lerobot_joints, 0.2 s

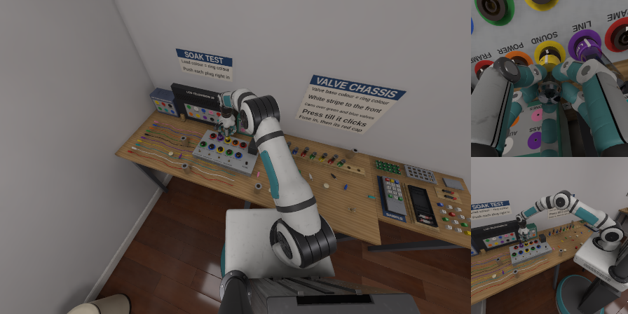R joints -19 60 64 0 56 22, 706 225 133, 0 0 -100, 100 -5 0, 21, tips 0 -19 146, 18 -6 147, 11 15 146, -11 14 146, -17 -6 147. Torso joints 769. Base. Camera 14 187 902, 55 -1 -84, -2 -100 0
{"j1.pos": -19.1, "j2.pos": 59.7, "j3.pos": 64.4, "j4.pos": 0.1, "j5.pos": 55.9, "j6.pos": 22.0, "grip.pos": 13, "thumb_x.pos": 0.0, "thumb_y.pos": -18.9, "thumb_z.pos": 146.2, "index_x.pos": 18.1, "index_y.pos": -6.0, "index_z.pos": 146.6, "middle_x.pos": 11.2, "middle_y.pos": 15.0, "middle_z.pos": 145.7, "ring_x.pos": -10.6, "ring_y.pos": 14.3, "ring_z.pos": 146.4, "little_x.pos": -17.5, "little_y.pos": -5.9, "little_z.pos": 146.6, "t1.pos": 768.9, "forward.pos": 0.0, "left.pos": 0.0, "turn_left.pos": 0.0}

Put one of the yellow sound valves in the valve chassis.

{"j1.pos": -19.1, "j2.pos": 60.5, "j3.pos": 64.2, "j4.pos": 0.1, "j5.pos": 55.1, "j6.pos": 22.0, "grip.pos": 4, "thumb_x.pos": 0.0, "thumb_y.pos": -4.7, "thumb_z.pos": 138.9, "index_x.pos": -3.0, "index_y.pos": 2.1, "index_z.pos": 133.6, "middle_x.pos": 2.0, "middle_y.pos": -1.8, "middle_z.pos": 134.7, "ring_x.pos": 1.8, "ring_y.pos": -3.2, "ring_z.pos": 133.7, "little_x.pos": 4.4, "little_y.pos": -1.5, "little_z.pos": 133.6, "t1.pos": 769.0, "forward.pos": 0.0, "left.pos": 0.0, "turn_left.pos": 0.0}
